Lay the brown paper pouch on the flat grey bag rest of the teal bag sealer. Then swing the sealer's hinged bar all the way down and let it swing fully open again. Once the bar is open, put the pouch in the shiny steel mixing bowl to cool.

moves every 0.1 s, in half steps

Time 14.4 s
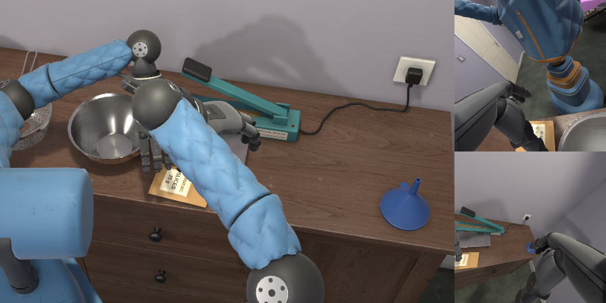C553 R498719413500600500581500558096t517487622i529606624m506607625r482607621e520682332 L463788465498600499479501598096t517513622i529394623m506393625r482393621e392763473

L518532491500536498500e540496502
L518536491500536500500e542496502
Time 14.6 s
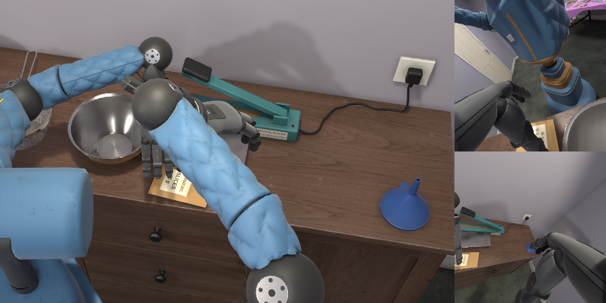C553 R498719413500600500581500558096t517487622i529606624m506607625r482607621e520682332 L465793465498600499494501600096t517513622i529394623m506393625r482393621e397762474

L520540491500534500500e544496500
L522544491500534500500e544496498
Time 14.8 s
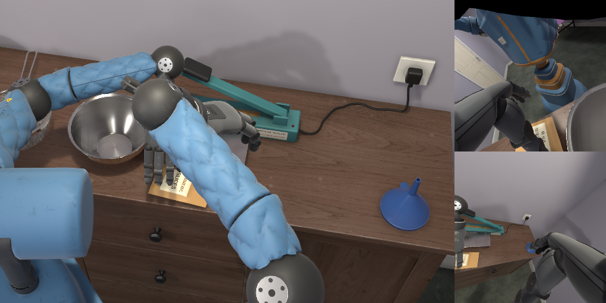C553 R498719413500600500581500558096t517487622i529606624m506607625r482607621e520682332 L468798464498600499507502600096t517513622i529394623m506393625r482393621e401762474

L523548489500534498500e544494498
L521546489502528498500e540492498
